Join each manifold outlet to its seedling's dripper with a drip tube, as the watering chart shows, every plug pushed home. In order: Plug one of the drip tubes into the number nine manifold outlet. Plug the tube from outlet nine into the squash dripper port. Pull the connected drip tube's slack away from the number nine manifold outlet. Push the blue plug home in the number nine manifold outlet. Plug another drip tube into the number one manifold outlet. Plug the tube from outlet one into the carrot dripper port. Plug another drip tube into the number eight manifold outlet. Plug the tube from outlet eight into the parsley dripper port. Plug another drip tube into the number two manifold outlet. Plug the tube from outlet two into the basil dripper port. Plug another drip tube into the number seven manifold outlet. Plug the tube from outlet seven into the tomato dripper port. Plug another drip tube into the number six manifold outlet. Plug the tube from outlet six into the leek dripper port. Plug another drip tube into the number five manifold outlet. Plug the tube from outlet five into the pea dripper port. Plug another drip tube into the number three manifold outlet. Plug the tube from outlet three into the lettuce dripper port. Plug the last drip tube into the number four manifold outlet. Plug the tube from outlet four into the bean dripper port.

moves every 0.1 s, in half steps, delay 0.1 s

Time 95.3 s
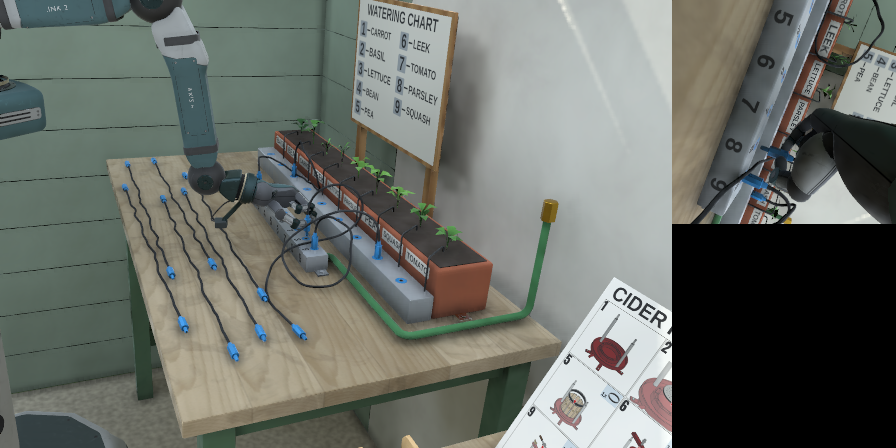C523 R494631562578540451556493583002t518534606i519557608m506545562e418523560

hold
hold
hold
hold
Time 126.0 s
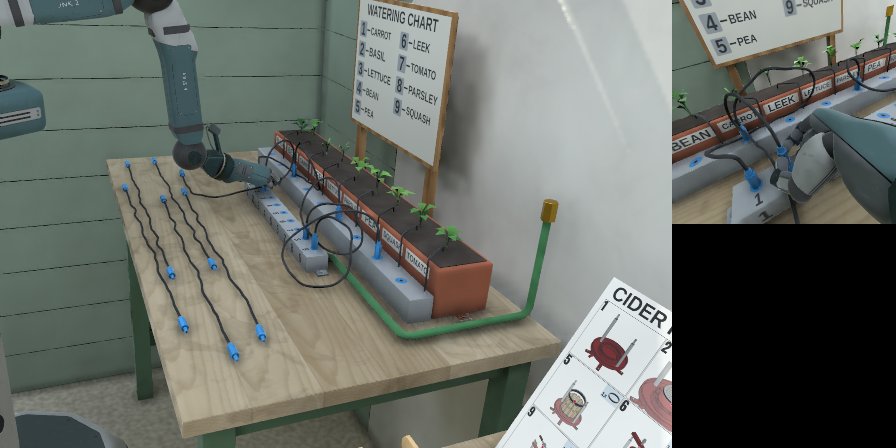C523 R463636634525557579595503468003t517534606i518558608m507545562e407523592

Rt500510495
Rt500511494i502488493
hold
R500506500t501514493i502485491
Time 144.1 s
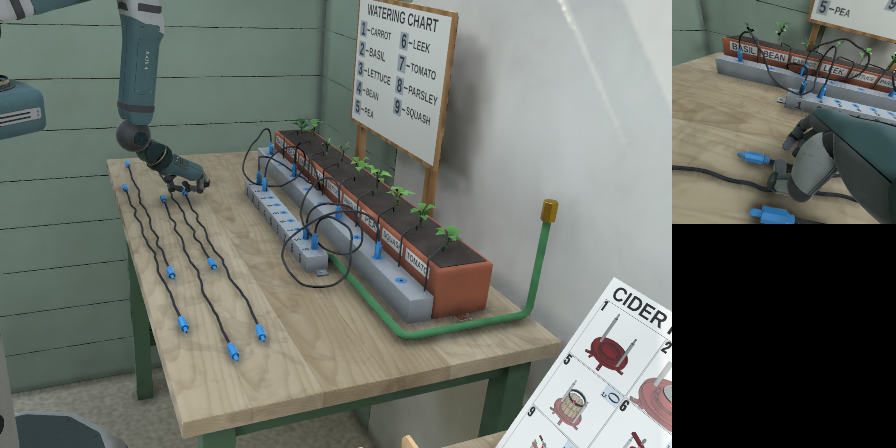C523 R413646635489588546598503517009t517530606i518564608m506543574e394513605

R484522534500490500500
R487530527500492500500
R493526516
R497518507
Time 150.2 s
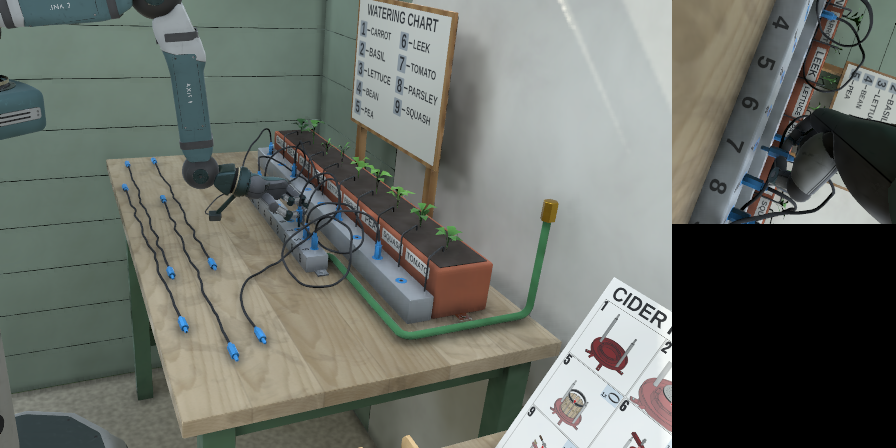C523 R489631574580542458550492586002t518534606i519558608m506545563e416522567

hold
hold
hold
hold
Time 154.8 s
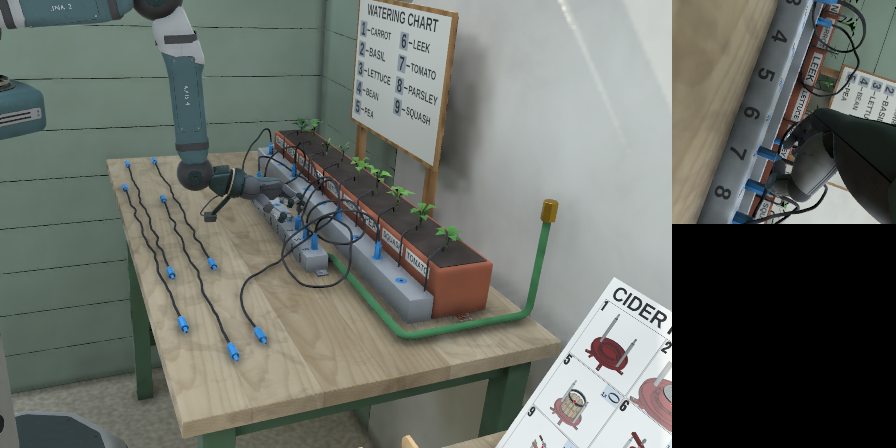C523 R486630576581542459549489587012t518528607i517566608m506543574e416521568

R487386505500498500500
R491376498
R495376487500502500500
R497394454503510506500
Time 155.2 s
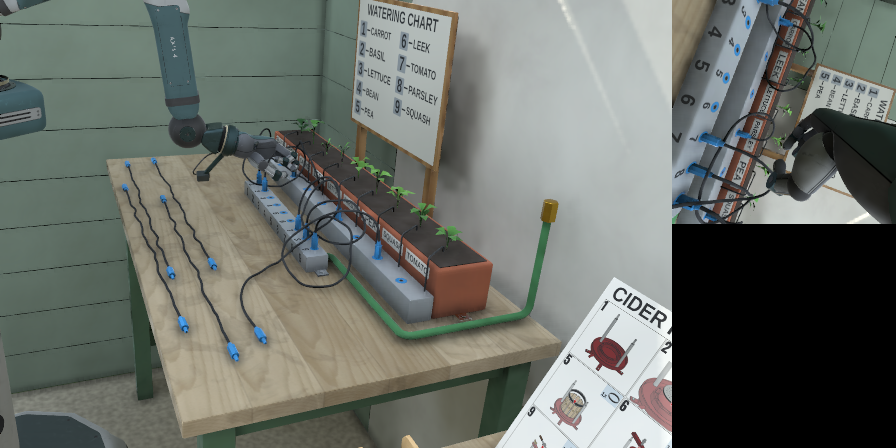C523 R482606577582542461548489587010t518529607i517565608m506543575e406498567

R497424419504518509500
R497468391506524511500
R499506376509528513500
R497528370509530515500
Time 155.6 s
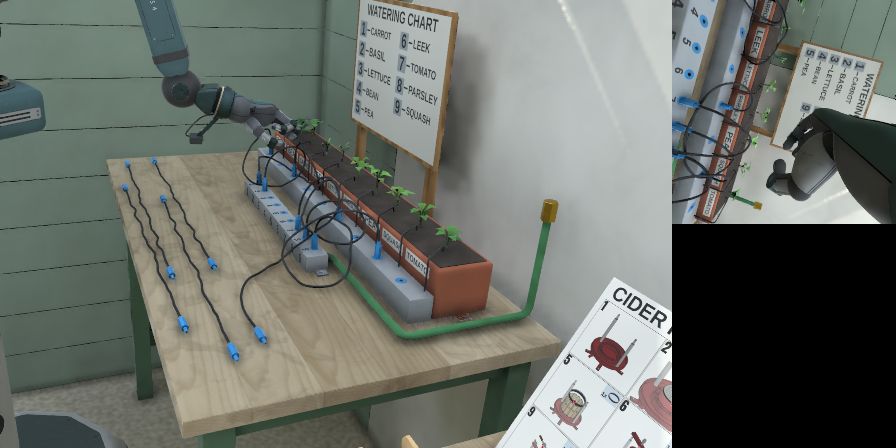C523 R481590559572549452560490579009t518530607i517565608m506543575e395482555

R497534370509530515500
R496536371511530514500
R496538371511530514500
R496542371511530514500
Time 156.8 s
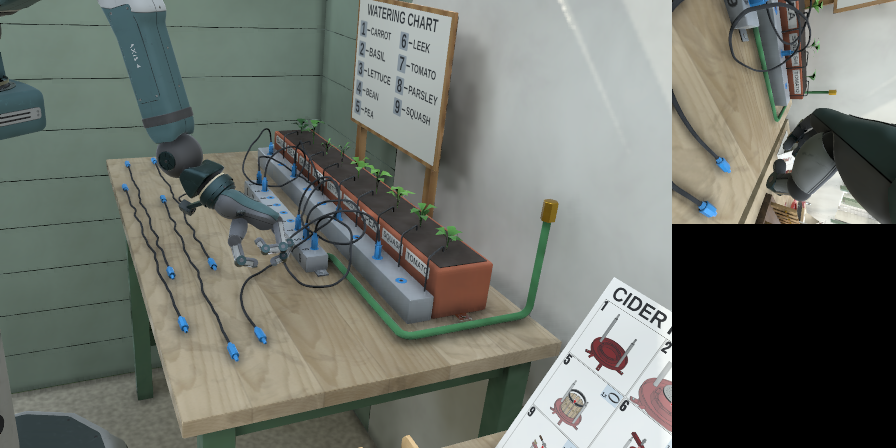C523 R476624487523574437595497531009t518530607i517565608m506543575e405503522

R498578480500504498500
R499558486
R500540492
R500522498500500500500
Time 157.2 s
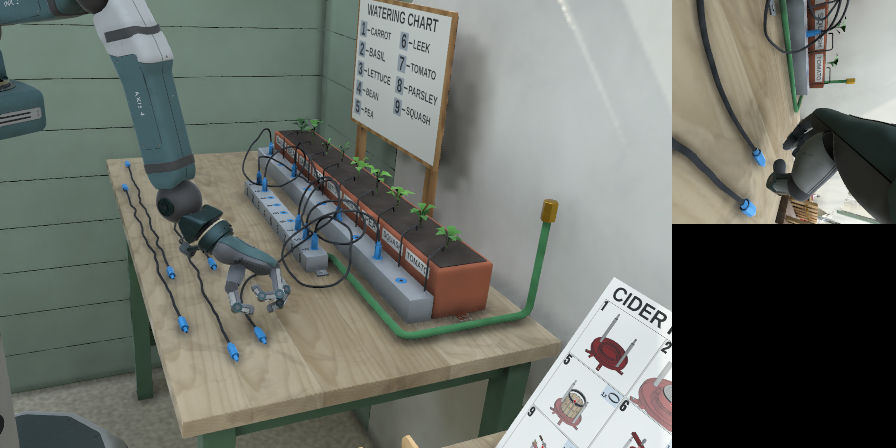C523 R476641481521574437596496528009t518530607i517565608m506543575e409518517

hold
hold
hold
R500510498504502501500
R499520494507506503500
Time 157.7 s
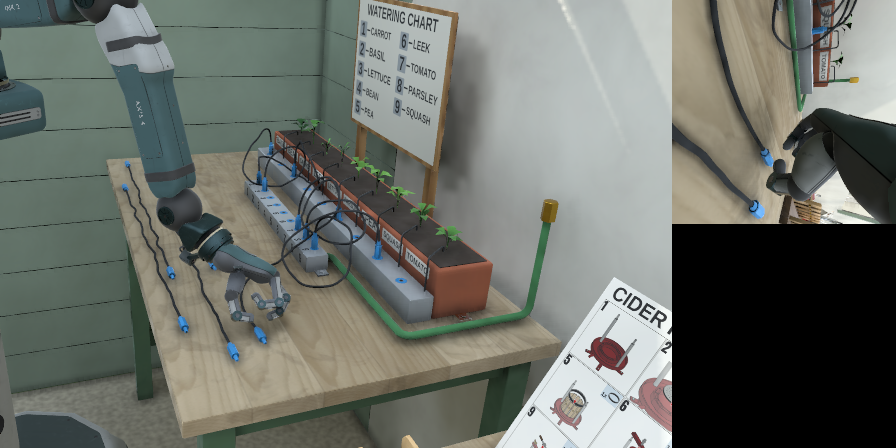C523 R476643481521574436596496527009t518530607i517565608m506543575e410521516

R498530492507506503500
R501534494504504501500
R502528498
R502516498
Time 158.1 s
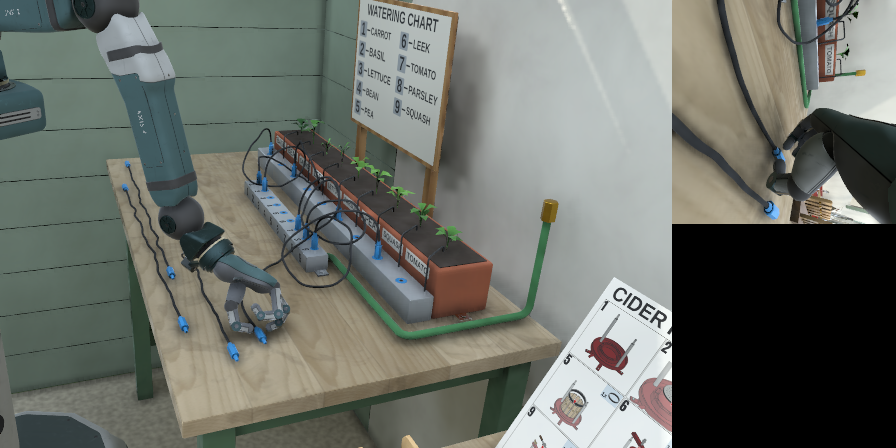C523 R476649479517578439597497524009t518530607i517565608m506543575e410525515

R500510500
hold
R500508500
Rt501499501
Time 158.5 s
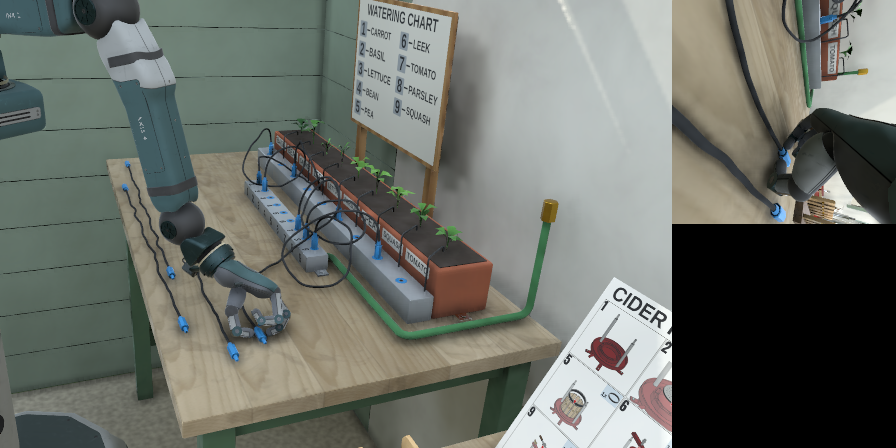C523 R476650479518578439597496524009t517530606i517565608m506543575e411526515

Rt501503501i501495500
hold
Rt501504501i501495500
Rt501503500i501495500
Ri501495500
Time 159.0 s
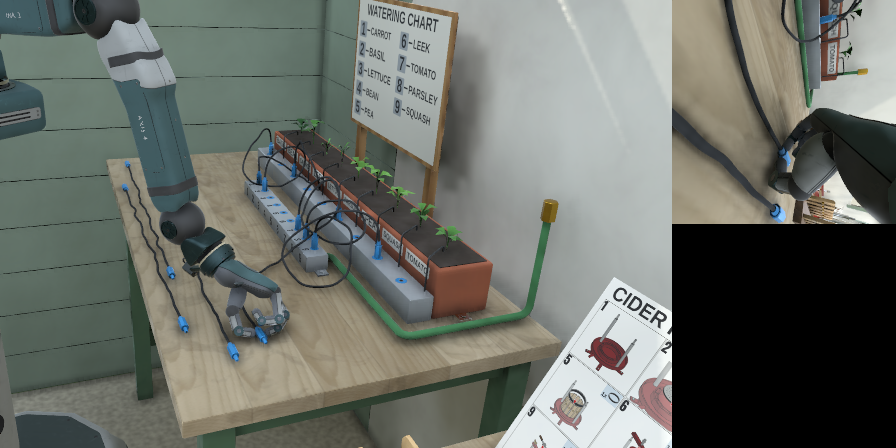C523 R476650479518577439597496524004t517533606i518561608m506543575e411526515

Rt501500500i500497500
Rt501500499i500497499m500500499
Rt501504498i501495497m500500497
Rt501507497i501492496
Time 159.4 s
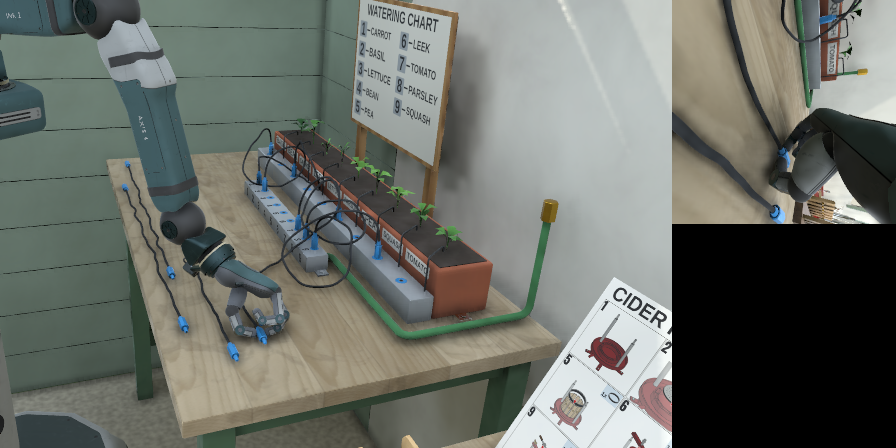C523 R476650479518577439597496524003t517533606i518559608m506543574e411526515

Rm500500497
Rt501507497i502492496m500500497
Ri502491496m500500497
Rm500500497
R496506501t501508497i502490495m500500497
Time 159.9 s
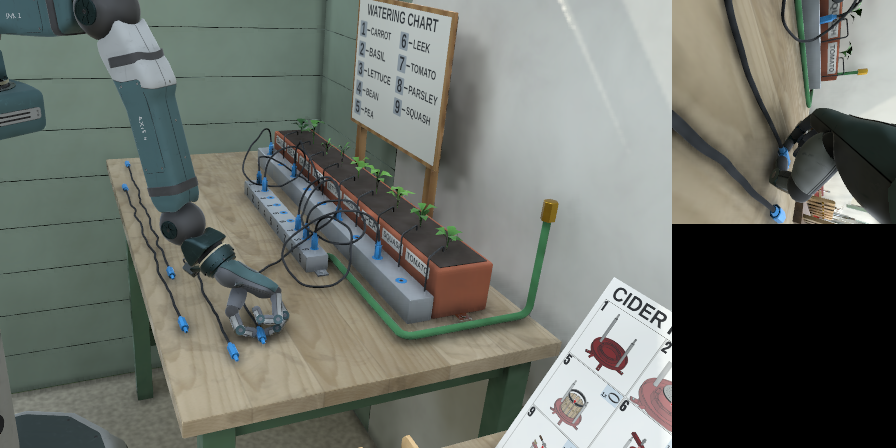C523 R476650479518577439597496524002t518534605i519559607m507544569e411526515

R496496503t501510496i502488494m500500497
R496484503m500500497
R499462506502500500500t501509496i501489494m500500497
R504442509506504497500t500505498i499493496m500500497
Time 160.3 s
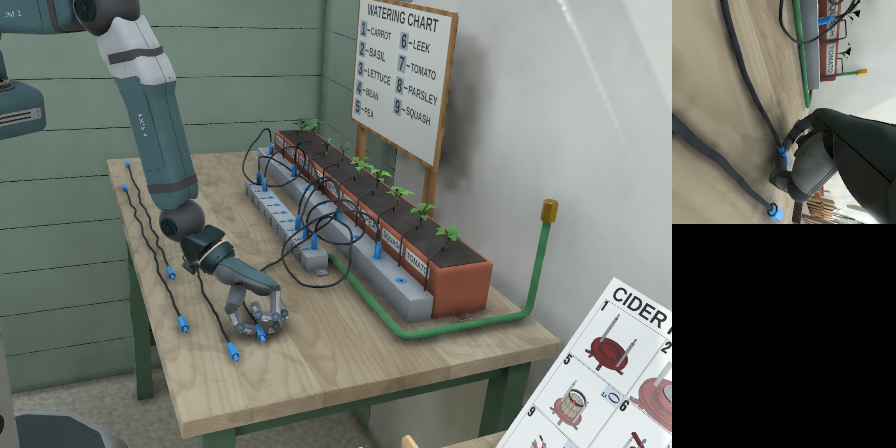C523 R476648480518578439597497524002t518534606i520558608m507544566e410524515

R517422513517512491500m500501498
R529410515528520485500t500504499i499494497
R538402517537526481500i501494497m500501499
R545402520543530480500
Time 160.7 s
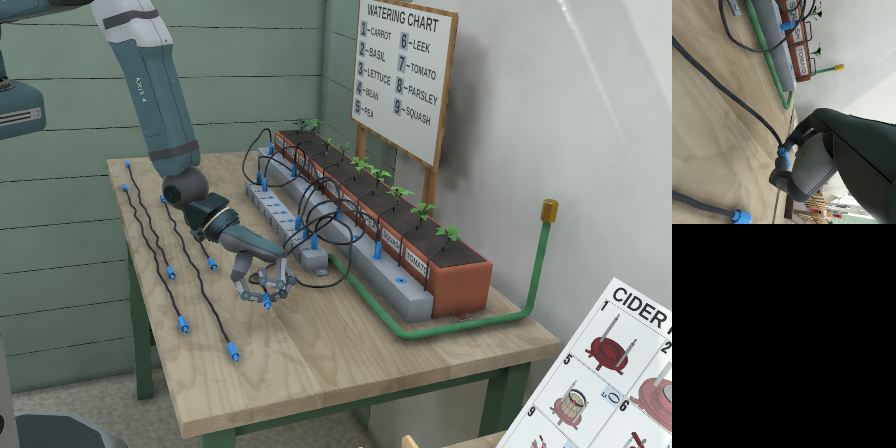C523 R479632483518583447598488515002t518534606i518558608m507544563e407511518

R548408519545532477500
R551416521545532477500
R553428522545530479500t500505498i501493496
R556438526547530479500t501507497i502492495
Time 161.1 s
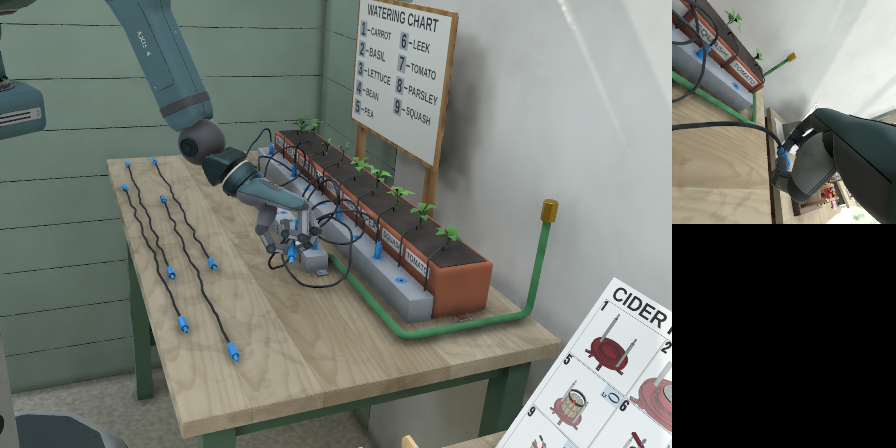C523 R491610488525594475594470481003t517534606i518558608m507545563e402497523

R556452528546530477500t501508497i502491495
R559462529546528477500t501509496i502490494
R563476533549528478500t501510495i502489493
R566484536549528478500t501511494i502488492
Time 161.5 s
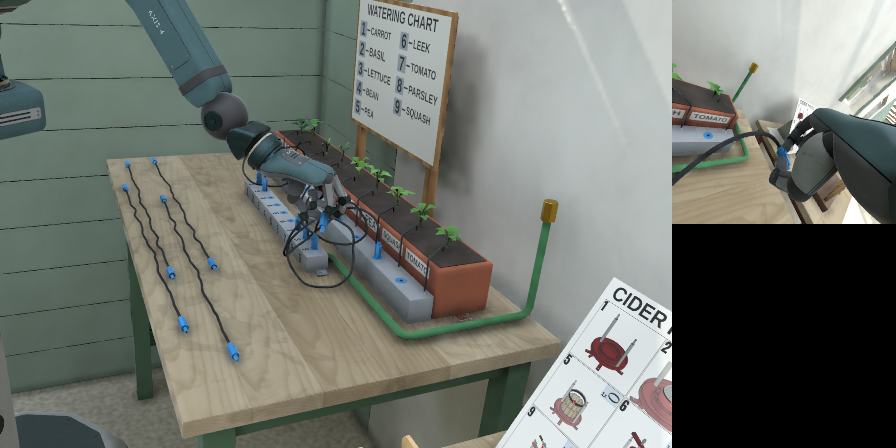C523 R504600496538593502581468450003t518534606i518558608m507545563e404498526

R568494538549526480500
R569504540549526480500
R571514539551526480500t501511495
R571526541551524480500
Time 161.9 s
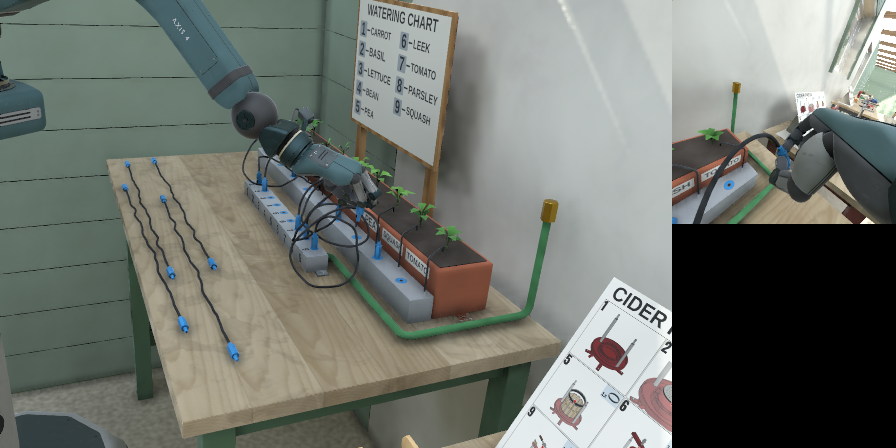C523 R518598503551583523567479428003t518534606i518558608m507545563e408504529

R571548539548522483500
R566570538544520483500
R548590527530514488500
R527598515515506493500
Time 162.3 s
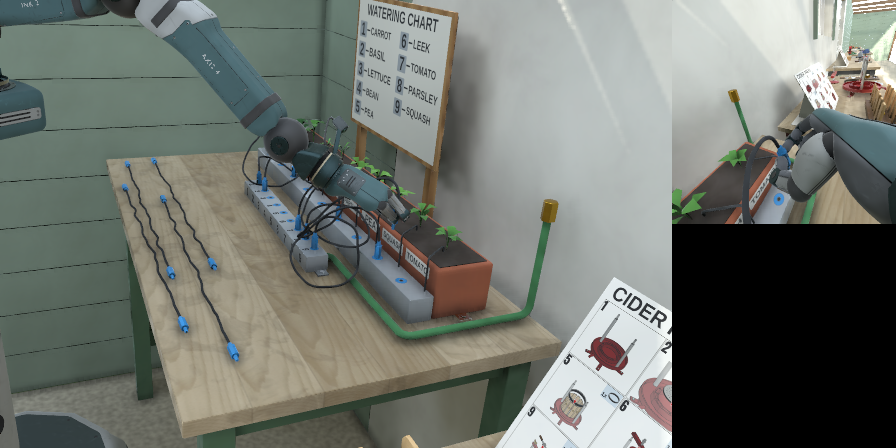C523 R534607513566564540551500414003t518534606i518558608m507545563e415522532

R511590506
R506576501
R504556499
R502538500t500510496i502489493
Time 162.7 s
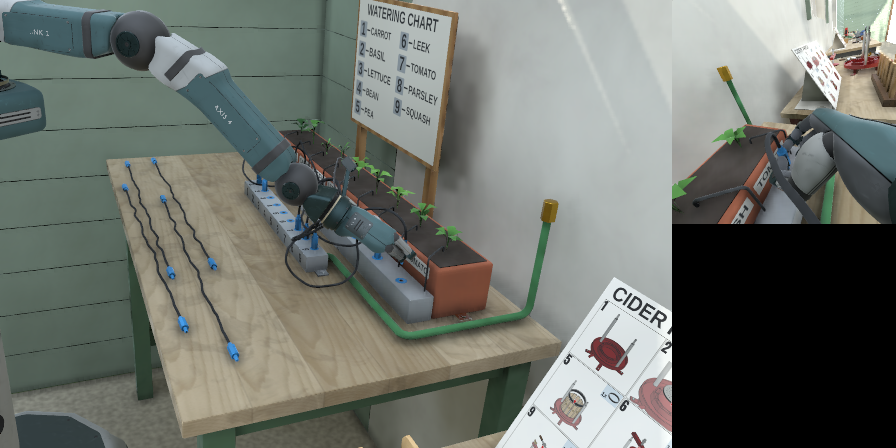C523 R538625516569559542549505413002t518534606i518558608m507545563e418542533

R500518500t500509496i502490494
Rt500505498i501493496
Rt500504498
R500504498
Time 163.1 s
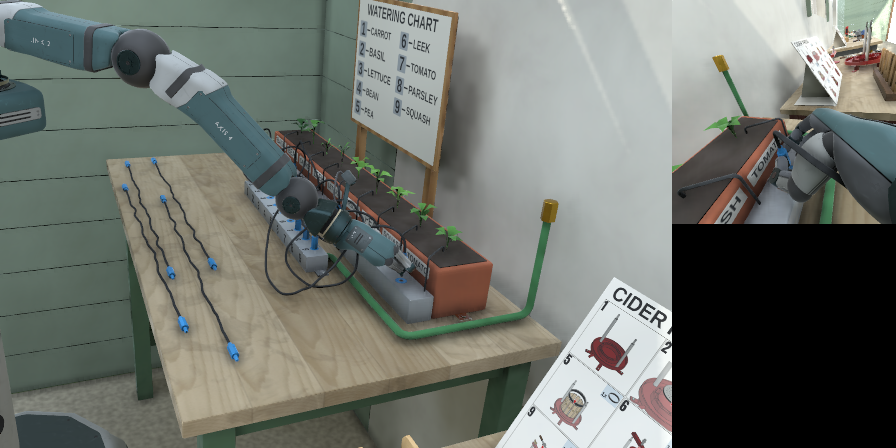C523 R539630516569559542550504413003t517534606i518558608m507545563e418548533

Rt501505498i501493497
hold
hold
hold
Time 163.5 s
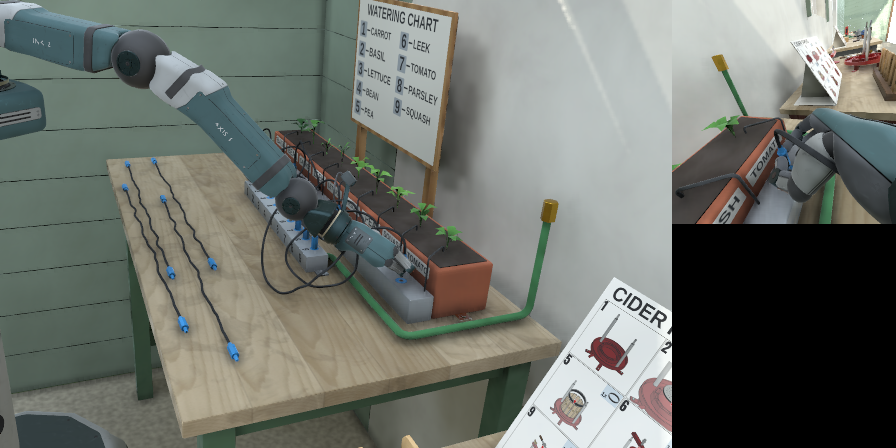C523 R539630516569559542550504413003t517534606i518558609m507545563e418548533

R500506500
R498510500
R498512498
R500510498
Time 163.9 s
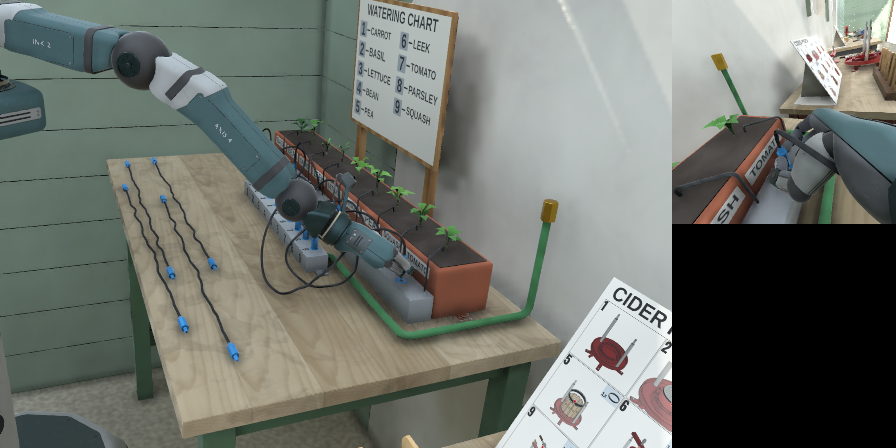C523 R539631516569559542550504413003t517534606i518558609m507545563e418549533

R500510500
R500510500
R500510500498500500500
R500510500t501507497
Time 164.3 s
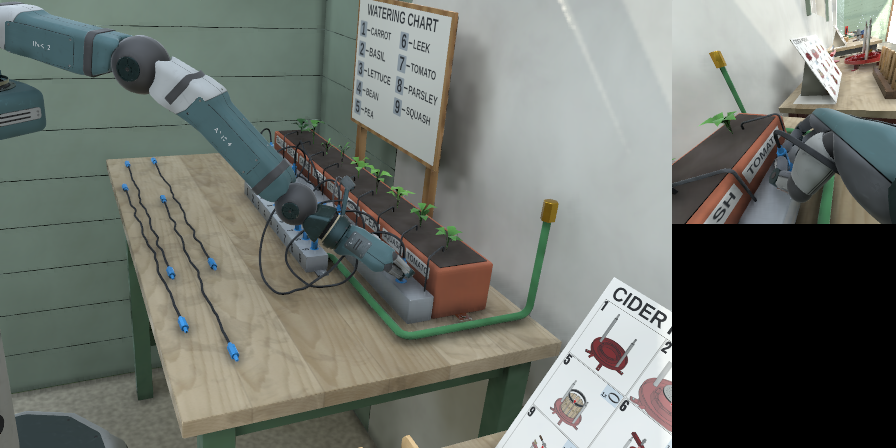C523 R539632515569559542549504413003t517534606i518558609m507545563e418550533

Rt501508496i502491495
R498508502500500500500t501509496i502490494
Rt501510496i502489494
Rt501512495i502488493
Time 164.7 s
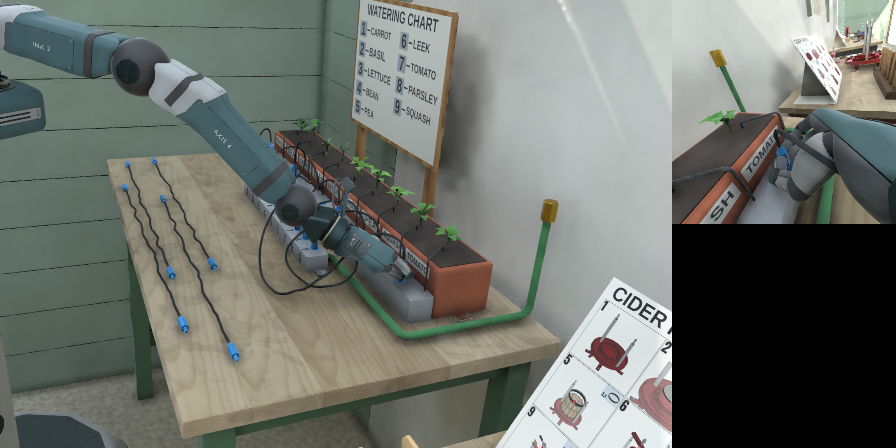C523 R539633515569559542550503413003t518534606i518558609m507545563e418551533

Rt501515493i503485491
Rt503521487i505479485
R498508502498500502500t503522487
R498514502t503522486i505478484
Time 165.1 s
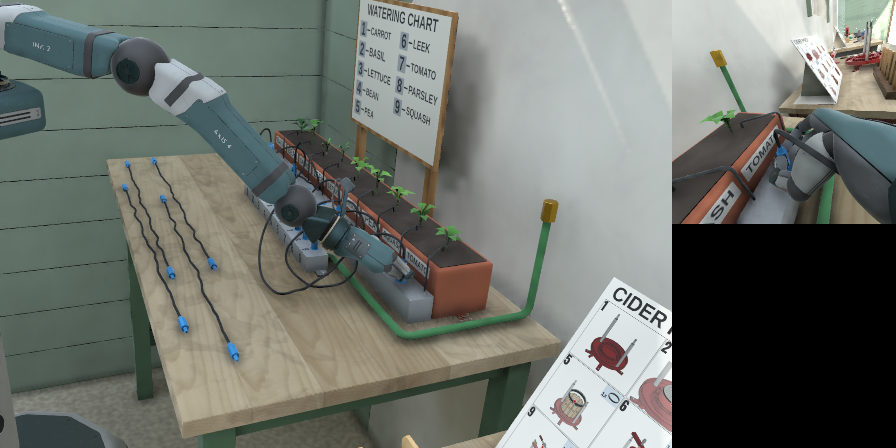C523 R538633515569559542550503413002t518534606i519558609m507545563e418551533

R497518505
R495524505500500500500
R495526505
R493530505
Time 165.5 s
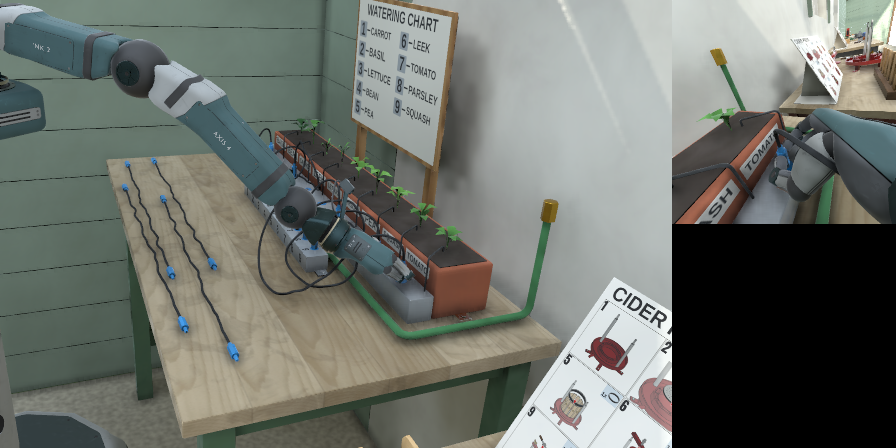C523 R538634515569559542550502414002t518534606i518558609m507545563e417552533

R493534507
hold
hold
R493522505
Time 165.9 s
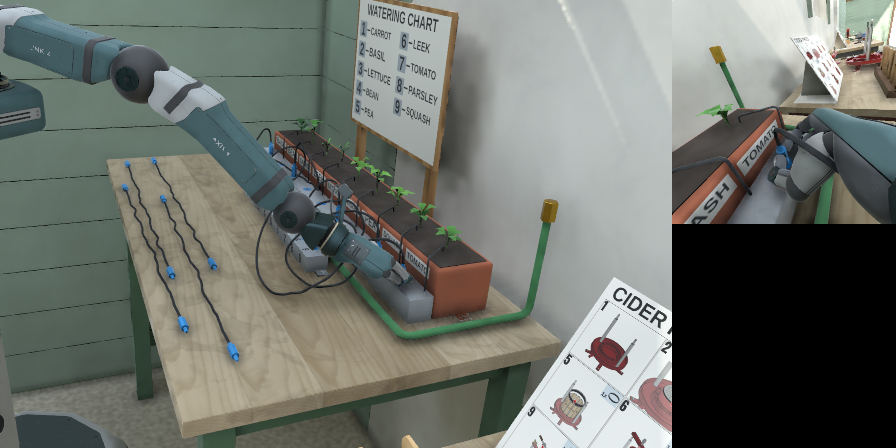C523 R538635515569559542550502414002t520535606i518559609m507545563e417554533

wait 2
R496512503t500516491i504484489m500500503
R500504502t499504499i501496496m500499506
R500504502t498496501i500505499m500499510
R500500500t498494501i500506499m500499509
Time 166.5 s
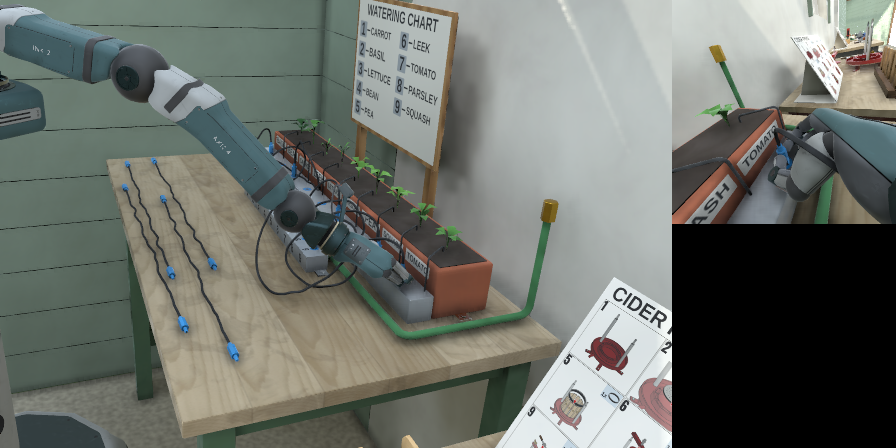C523 R538635515569560542550502414002t519535606i518559608m507544567e417554533

R493488495t498493502i499506500m500498504
R486470490t499496500m500500503
R480450490492498502500t500499500i500501500
R477436488481492506500
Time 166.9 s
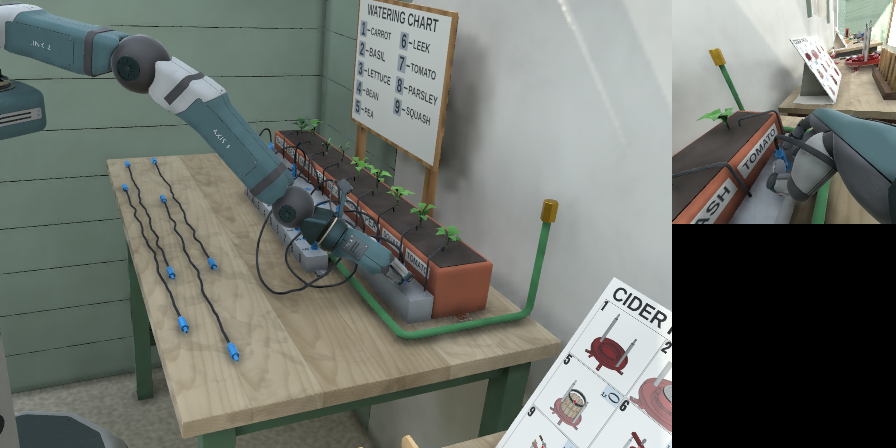C523 R537632515569560541550503413010t517528607i517565608m507542573e418548532

R482432491467482508500t500501499i500499500
R491434498457476510500
R498438502452472513500
R501442504450470514500
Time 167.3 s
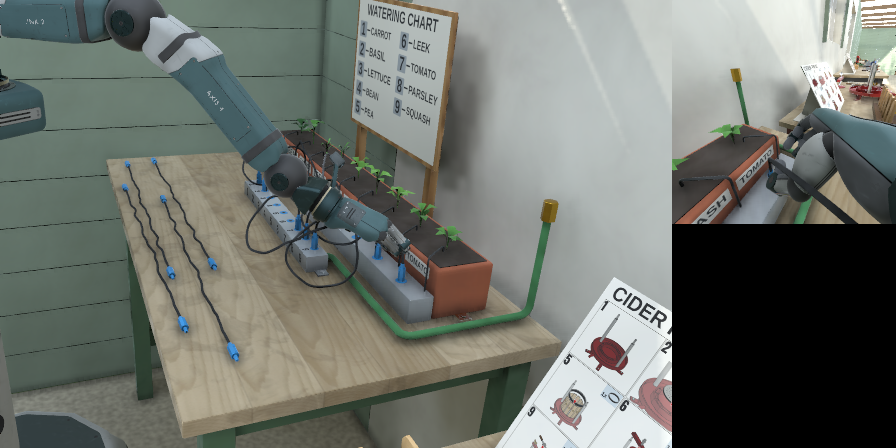C523 R533617512559574532562484423010t517529606i518565608m507543575e416527531

R501444504449470512500
R501446506449470512500
R501450506451470511500
R501452506451470511500
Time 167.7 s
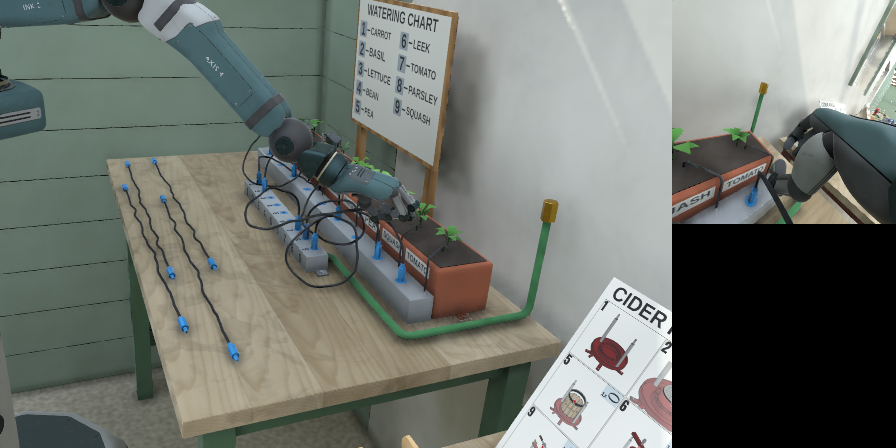C523 R532606512548586516577467446010t517529606i517565608m507543575e415519532

R499458504455472511500
R501462504463476509500
R501470504471482508500
R501480504479486506500
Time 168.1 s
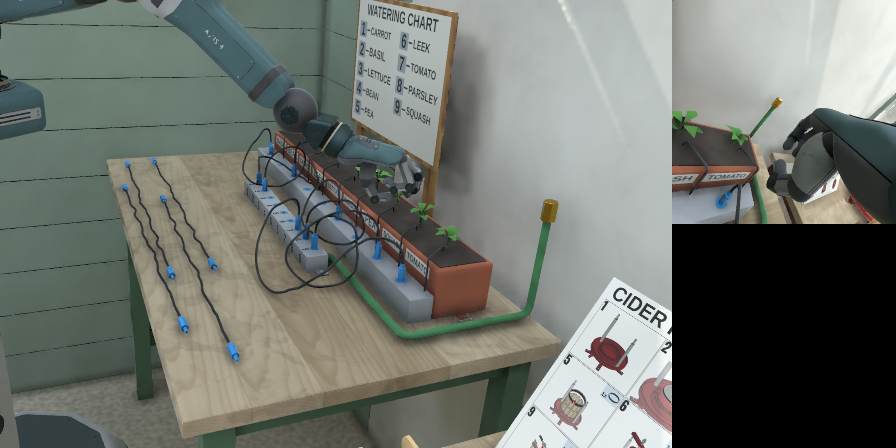C523 R532596512540592495588460475010t517529606i518565608m507543575e413512534

R500490502488492502500
hold
hold
hold
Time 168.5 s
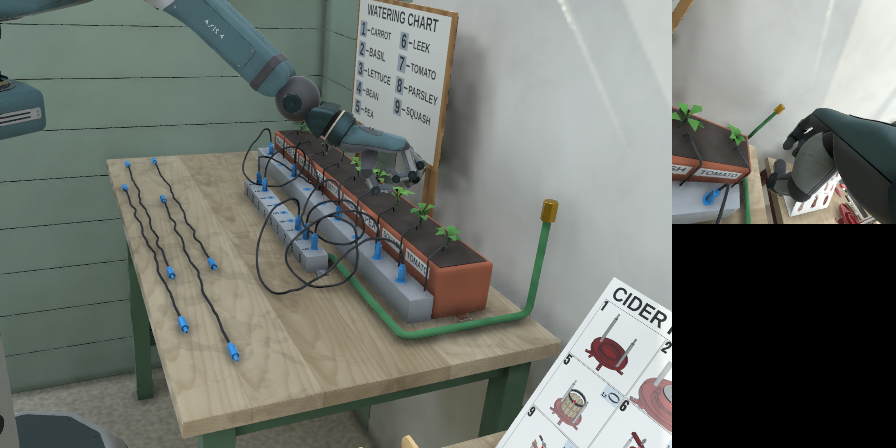C523 R532593512538592488591460486010t517529606i518565608m507543575e412510534

R481502508494496501500
R460504516489492504500
R441504523483488505500
R426506530476484505500
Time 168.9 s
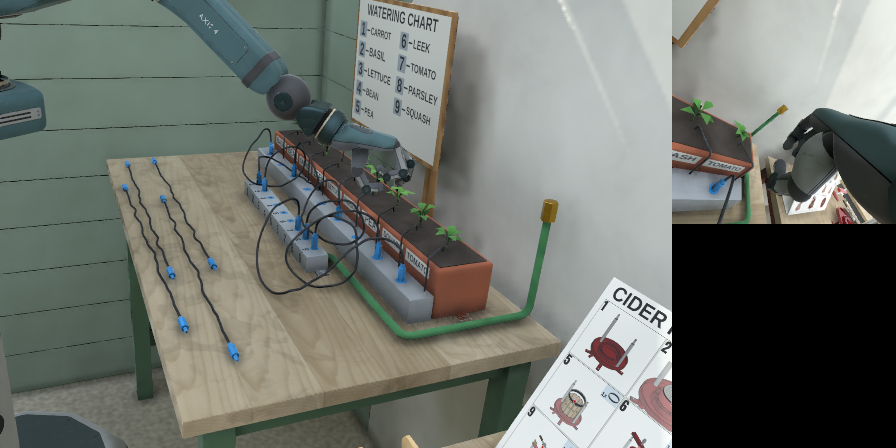C523 R526594514537591484592461492010t517529606i517565608m507543575e411506535

R406506538471478506500
R388508544465474509500
R379508548463472509500
R377510548463472509500
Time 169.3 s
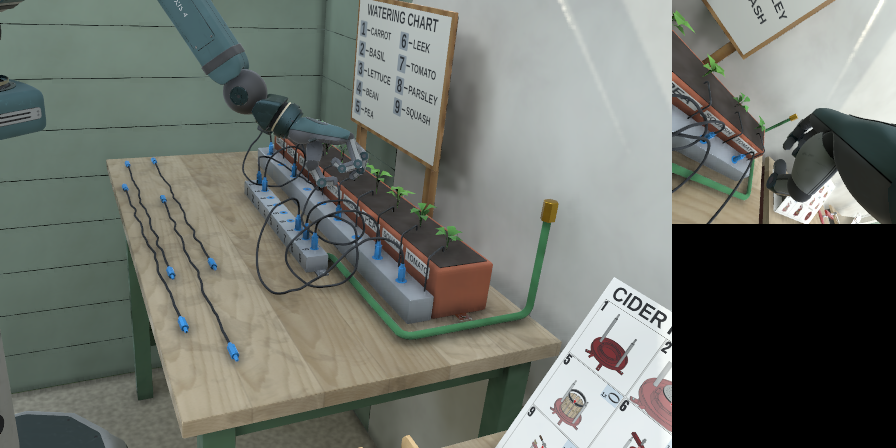C523 R505594522538587469593466516010t517529606i517565608m507543575e403492539

R377514548463470509500
R377518548463470507500
R378528546463470507500
R380540543465470507500
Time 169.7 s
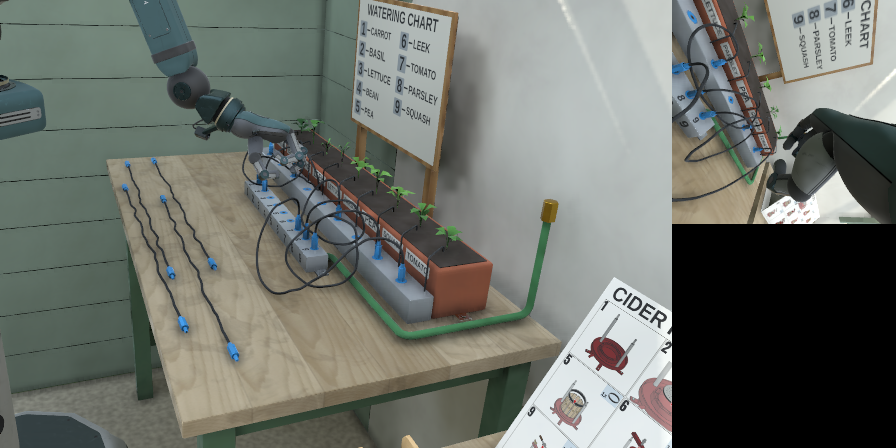C523 R479596532542579455587479544010t517529606i517565608m507543575e395481544

R388558542468472504500
R399576538472474503500
R420596530480480504500
R441612521488488502500
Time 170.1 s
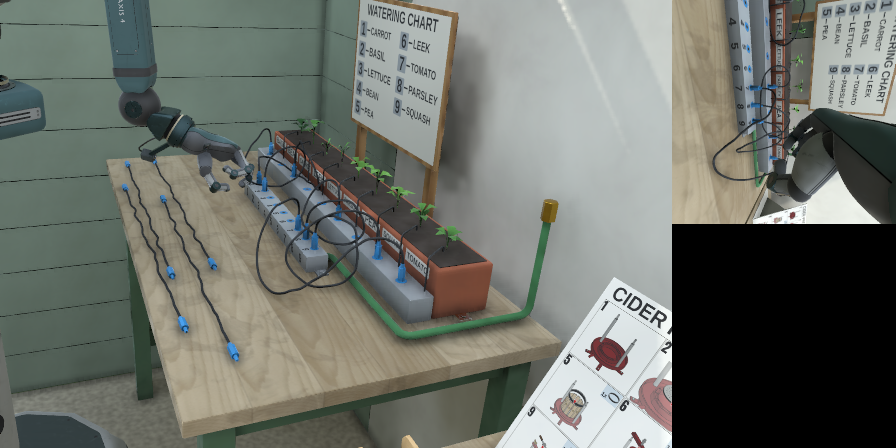C523 R456609540550569447577494564010t517529606i518565608m507543575e397483548

R462618513494494501500
R475612509498496500500
R481596508
R485578507
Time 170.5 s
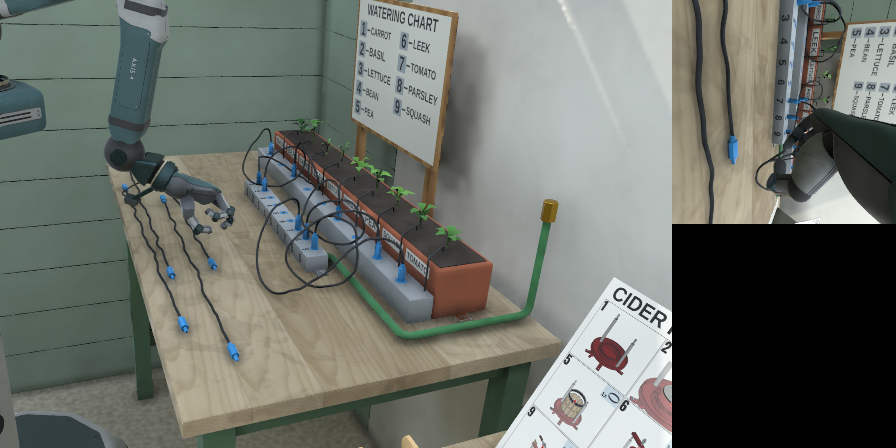C523 R448633543552567447574497568010t517529606i518565608m507543575e412506549

R489556504
R493538503
R496520503
hold
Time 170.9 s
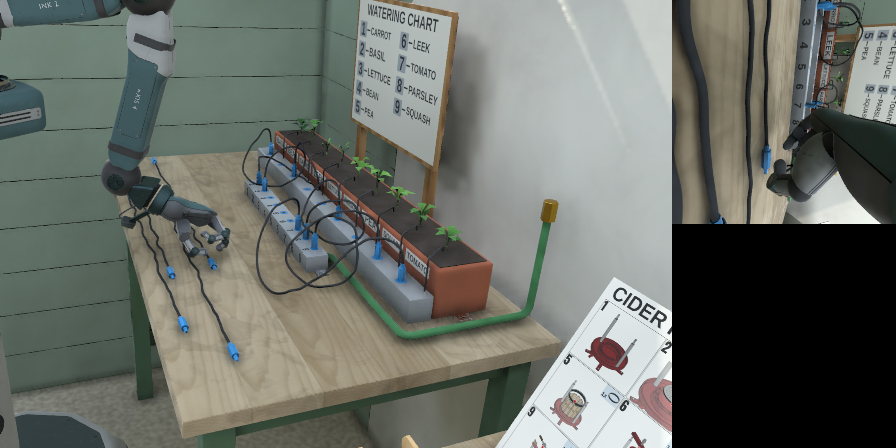C523 R446644544552567447573496568010t517529606i517565608m507543575e417520549

hold
hold
R501520496
R500536492500502500500
R503534493
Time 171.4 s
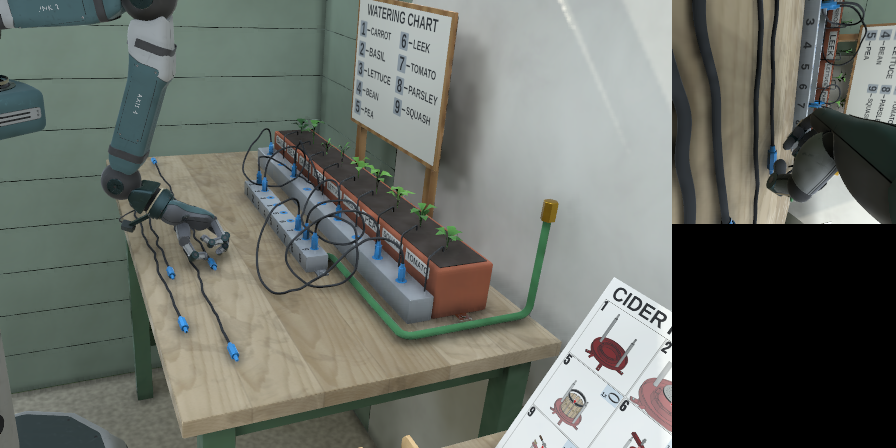C523 R446647543552567447574497568010t517529606i517565608m507543575e418522549

R501520496
R500510498
Rt501500501
Rt501499501
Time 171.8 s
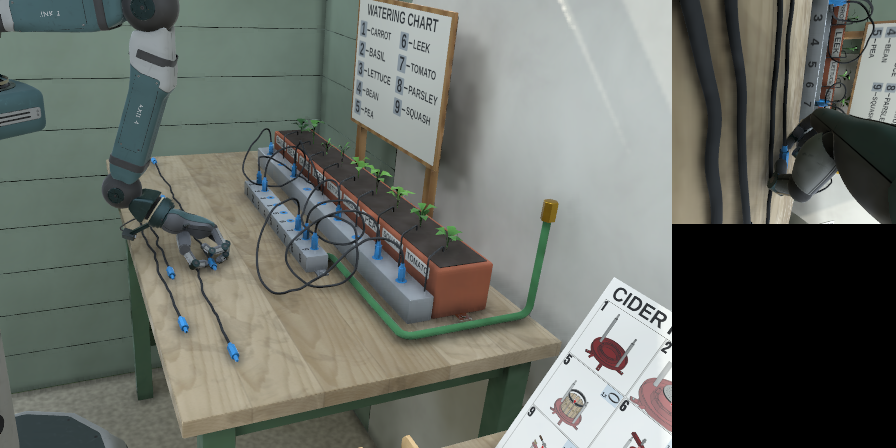C523 R446650542552567446574497567009t517530605i517565608m507543575e419527548

Rt501499502
Rt501503501i500495500
Rt501504501i501495500
Ri501495500
Ri501495500
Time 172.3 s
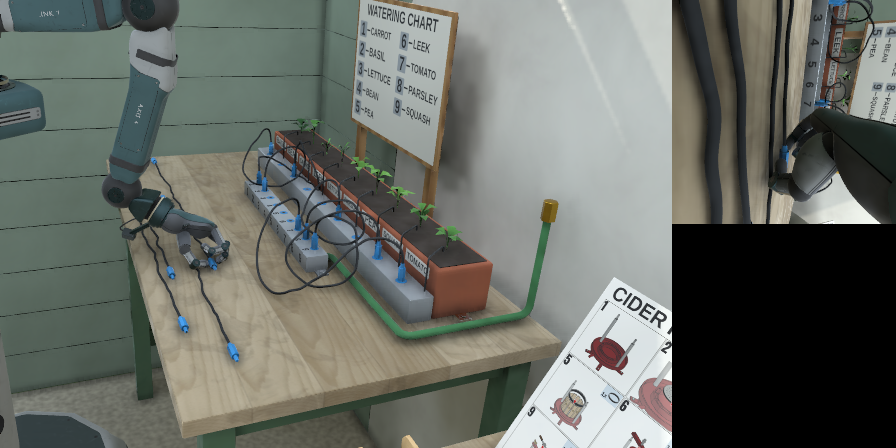C523 R446650542552567446574497567006t516532606i518563608m507543575e419527548

Rt501502500i500495500
Rt501500500i500499500
Rt502502498i501496498m500500499
Rt502505497i501493496m500500497
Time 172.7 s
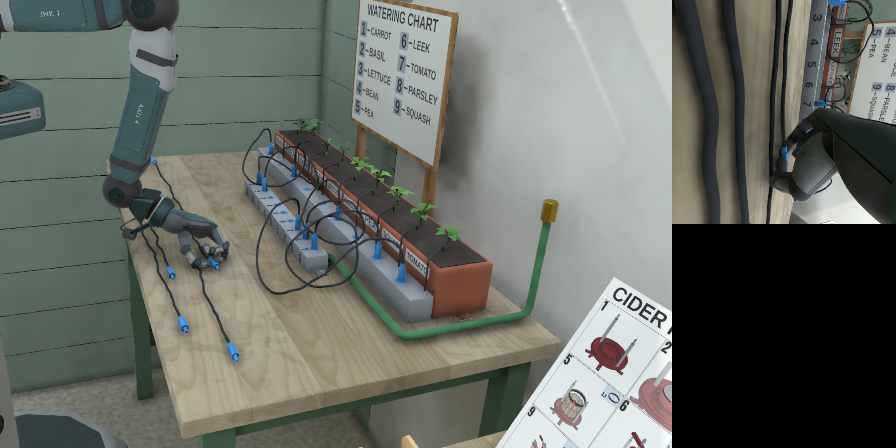C523 R446650542552567447574496567004t516533606i518560608m507543575e419527549

Rt502508496i502491495
Ri502492497m500500497
Rm500500497
Ri501492497m500500497
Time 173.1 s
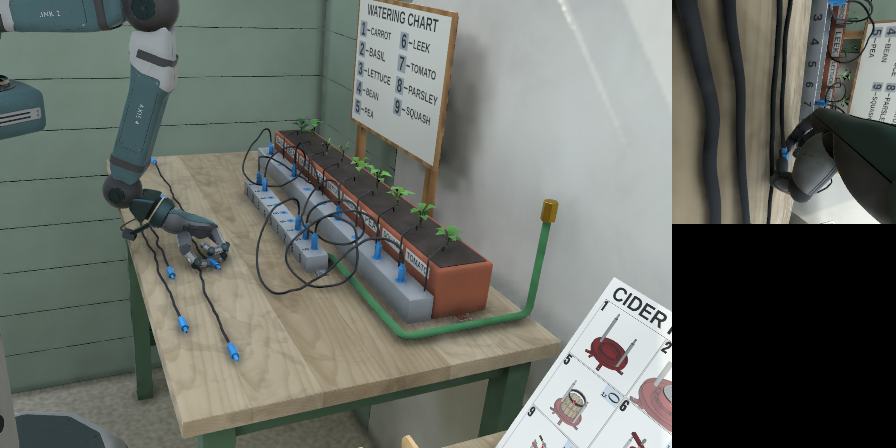C523 R446650542552567447574496567003t516534606i519559607m507543572e419527548

Rm500500497
R498506500t502509496i501490496m500500497
R498494500t502511495i502489495m500500497
R496480503m500500497
